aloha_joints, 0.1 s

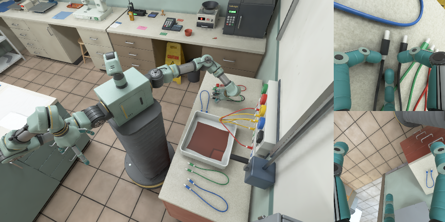R joints 165 69 -109 123 -108 160 117, 218 -344 441, 0 0 -100, 57 82 0, 142, tips 0 -82 147, 71 41 147, -71 41 147. L joints 83 78 -116 74 125 -111 22, 241 649 13, -56 10 -82, -81 15 57, 30, tips 0 23 133, 20 -12 133, -20 -11 133. Torso joints 434. Base. Camera 768 -232 1132, -50 35 -79, 65 76 -8
[1.448, 1.368, -2.029, 1.297, 2.187, -1.945, 0.387, 0.21, 0.000, 0.023, 0.133, 0.020, -0.012, 0.133, -0.020, -0.011, 0.133, 2.886, 1.201, -1.907, 2.143, -1.877, 2.787, 2.048, 1.00, 0.000, -0.082, 0.147, 0.071, 0.041, 0.147, -0.071, 0.041, 0.147, 0.434, 0.000, 0.000, 0.000]

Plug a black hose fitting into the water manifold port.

[1.429, 1.360, -2.030, 1.286, 2.178, -1.917, 0.371, 0.21, 0.000, 0.023, 0.133, 0.020, -0.012, 0.133, -0.020, -0.011, 0.133, 2.886, 1.201, -1.907, 2.143, -1.877, 2.787, 2.048, 1.00, 0.000, -0.082, 0.147, 0.071, 0.041, 0.147, -0.071, 0.041, 0.147, 0.434, 0.000, 0.000, 0.000]
